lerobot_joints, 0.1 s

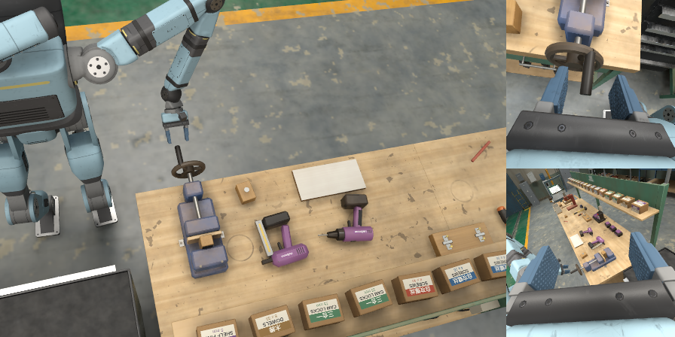R joints 86 21 -19 123 -101 77 38, 383 -92 849, 38 92 -7, 92 -39 -11, 94. L joints 42 117 -121 138 -72 -40 -40, 188 521 198, 80 0 -61, 0 -100 0, 56. Torso joints 478. Camera 1060 315 1891, -37 24 -90, 25 95 16
{"right_j1.pos": 86.3, "right_j2.pos": 21.1, "right_j3.pos": -19.1, "right_j4.pos": 123.4, "right_j5.pos": -100.6, "right_j6.pos": 77.2, "right_j7.pos": 37.5, "right_grip.pos": 100, "left_j1.pos": 42.3, "left_j2.pos": 116.6, "left_j3.pos": -121.0, "left_j4.pos": 138.3, "left_j5.pos": -71.7, "left_j6.pos": -39.8, "left_j7.pos": -40.4, "left_grip.pos": 60, "t1.pos": 477.6}

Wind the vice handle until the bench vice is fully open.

{"right_j1.pos": 86.2, "right_j2.pos": 21.2, "right_j3.pos": -19.0, "right_j4.pos": 123.5, "right_j5.pos": -100.5, "right_j6.pos": 77.2, "right_j7.pos": 37.5, "right_grip.pos": 100, "left_j1.pos": 42.1, "left_j2.pos": 115.8, "left_j3.pos": -122.2, "left_j4.pos": 137.9, "left_j5.pos": -72.1, "left_j6.pos": -40.7, "left_j7.pos": -40.2, "left_grip.pos": 60, "t1.pos": 477.6}
